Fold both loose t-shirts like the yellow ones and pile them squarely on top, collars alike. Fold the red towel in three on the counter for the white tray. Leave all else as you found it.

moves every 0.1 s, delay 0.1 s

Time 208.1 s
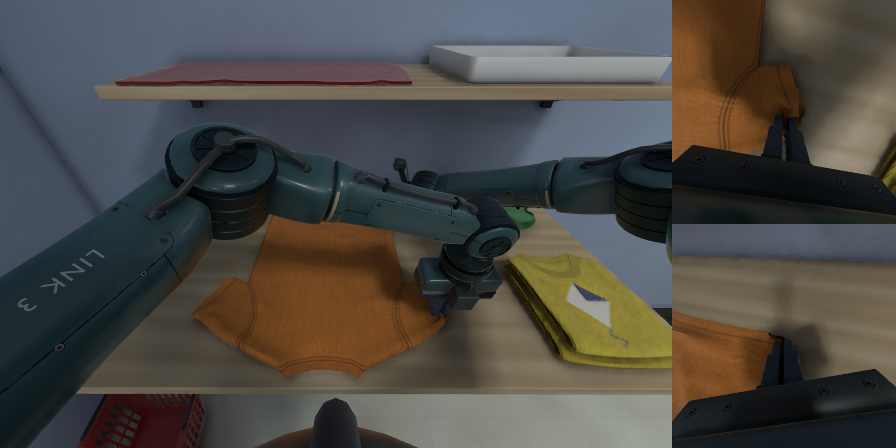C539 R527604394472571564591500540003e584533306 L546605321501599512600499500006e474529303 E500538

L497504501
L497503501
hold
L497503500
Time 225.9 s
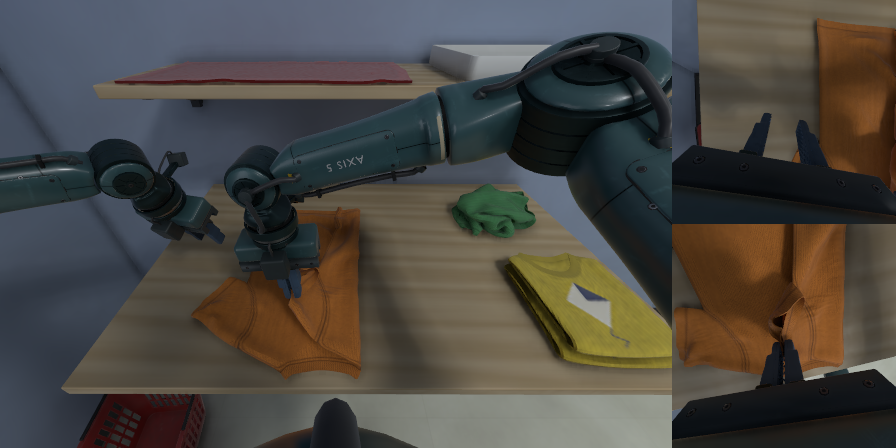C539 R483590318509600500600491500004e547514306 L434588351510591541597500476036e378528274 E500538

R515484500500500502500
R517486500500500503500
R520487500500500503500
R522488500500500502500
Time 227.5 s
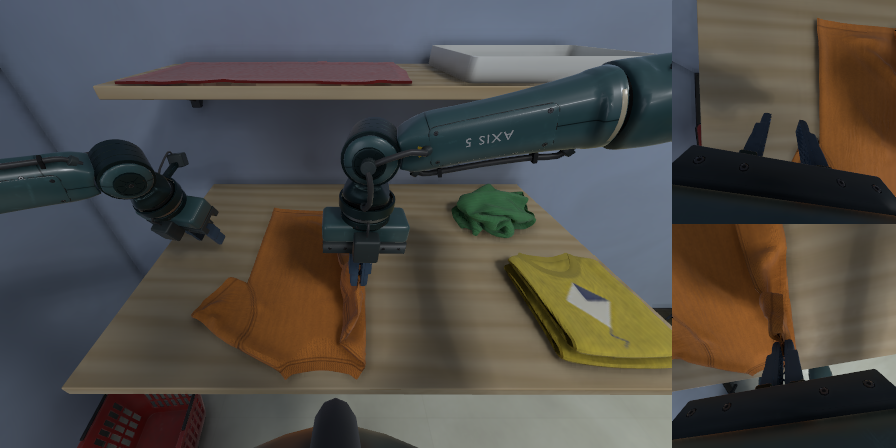C539 R507584318499600500600501500004e580509301 L434588351510591541597500476036e378528274 E500538

R477511500501500497500
R478512500501500497500
R479514500500500497500
R482515500500500497500
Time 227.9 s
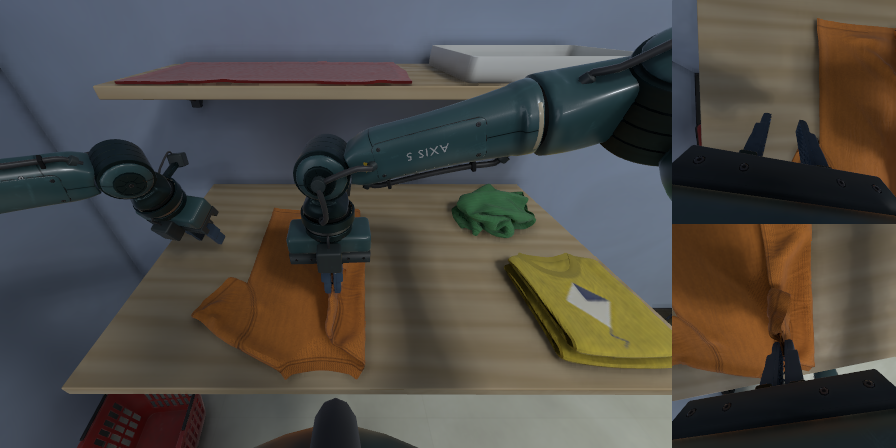C539 R498589318504600500600496500004e567511305 L434588351510591541597500476036e378528274 E500538

R485517500500500497500
R486518500500500496500
R489518500500500496500
R492517500500500497500e481505501
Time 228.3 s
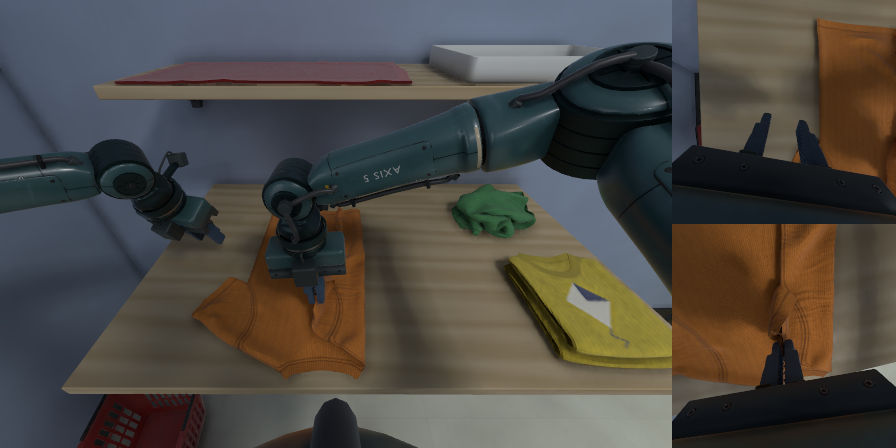C539 R491596318510599500599490500004e556515307 L434588351510591541597500476036e378528274 E500538

R495514500500500498500e486505501
R496509500500500498500
R498505500
hold
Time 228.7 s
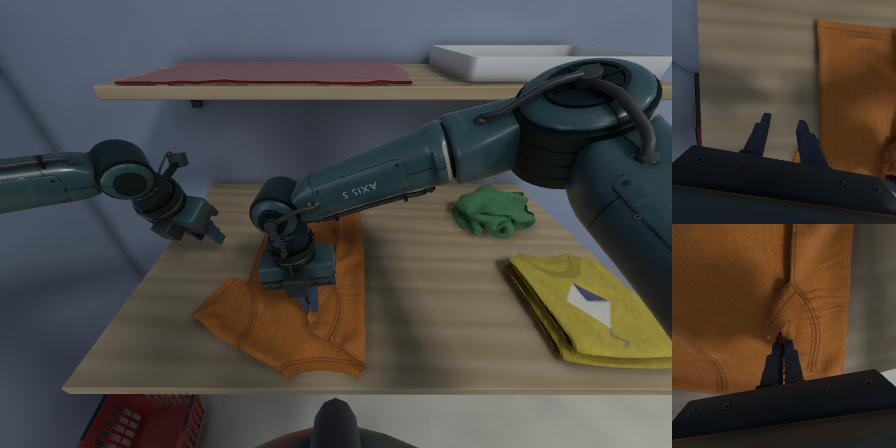C539 R489601318513599500599487500004e550518307 L434588351510591541597500476036e378528274 E500538

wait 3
R501500499500500500510
R501500499500500500516
R500500500501500501500 L500500501
R500501500501500501518 L500500502
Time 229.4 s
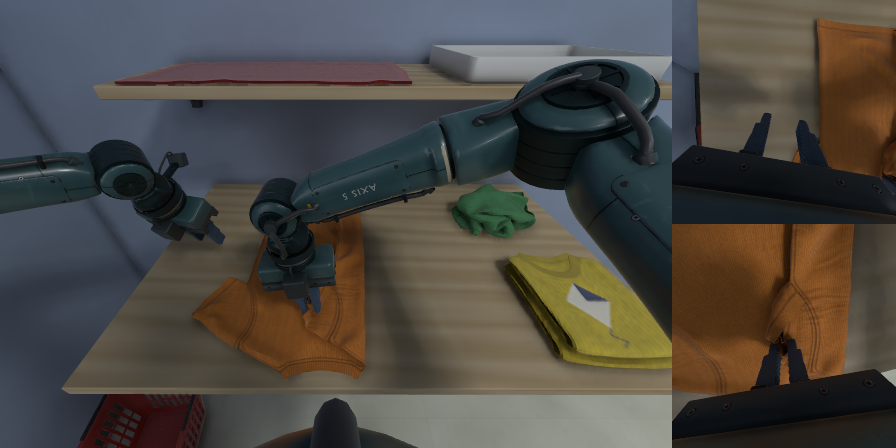C539 R489601318513599500599487500016e550518307 L434588351510591541597500476036e378528274 E500538

R500501500500500502500 L501500503
R500501500500500502511 L501500504501500500500
R500500500500500502500 L501500505
R500500499500500502500 L501500506502501500500
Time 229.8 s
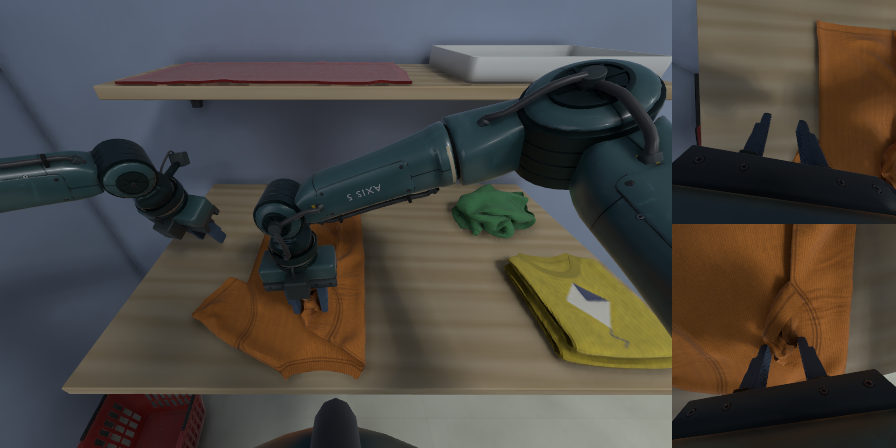C539 R489602318511599500599489500040e551518307 L434588352510590541597500476036e379528274 E500538

R497500499500500503500 L503501508
R493500500500500503500 L506501511503502499500
R488500500500500503500 L510501515505503498500
R483500500500500503500 L512501518506503498500
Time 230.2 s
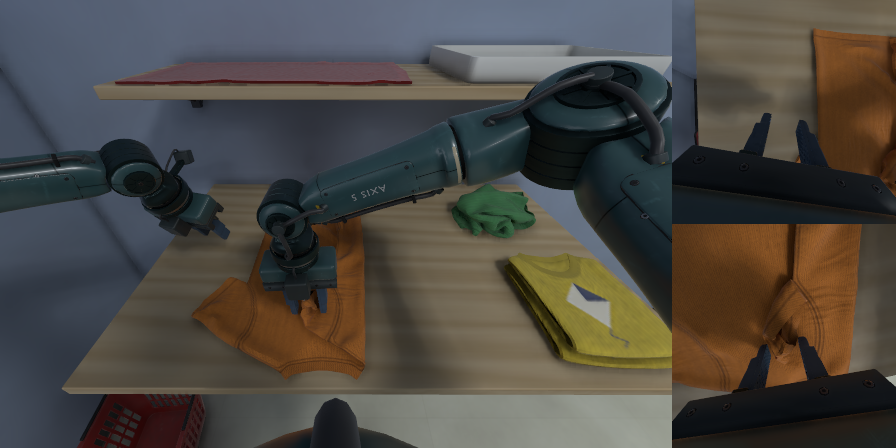C539 R488602318507600501600493500040e552519308 L436589356511589544597500475036e380529276 E500538

R480500500500500504500 L515501522506504498500
R479500500500500504500 L517501523506504498497
R480500500500500503500 L517501523507504498500
R481500500 L517501522506504498500
